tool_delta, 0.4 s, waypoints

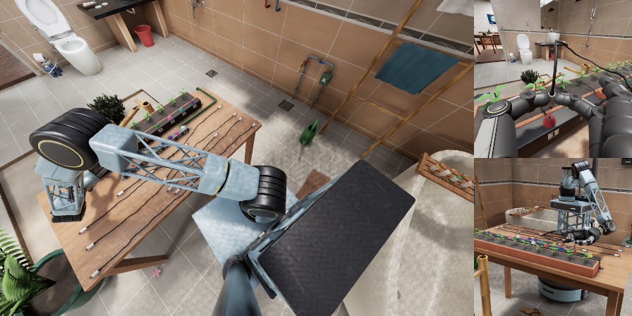R -749 699 382, -31 17 93, 95 0 32, 5, tips 0 -17 158, 30 94 177, 0 11 161, -30 94 177. Base. Camera 829, 0 87 49, 100 0 0

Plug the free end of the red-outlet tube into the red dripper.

R492499495500498500495t500512492i500500500m500480487r500500500 B500500500
